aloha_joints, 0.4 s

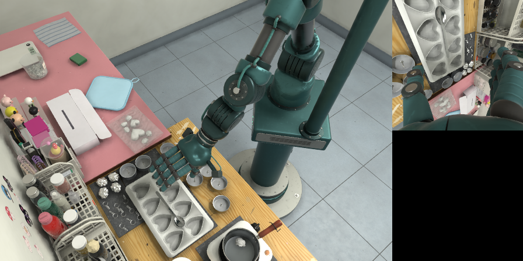R joints -62 26 120 14 -1 16, 379 496 143, 48 38 -79, 59 52 61, 126, tips 0 -73 145, 35 73 147, 12 72 147, -12 73 147, -35 73 147. Camera 253 925 960, 10 -59 -80, -99 -16 0
[-1.075, 0.445, 2.092, 0.242, -0.018, 0.285, 1.00, 0.000, -0.073, 0.145, 0.035, 0.073, 0.147, 0.012, 0.072, 0.147, -0.012, 0.073, 0.147, -0.035, 0.073, 0.147]

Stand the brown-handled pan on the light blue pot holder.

[-1.033, 0.409, 2.118, 0.068, -0.019, 0.106, 0.78, 0.000, -0.059, 0.144, 0.035, 0.056, 0.147, 0.012, 0.055, 0.147, -0.012, 0.056, 0.147, -0.035, 0.056, 0.147]
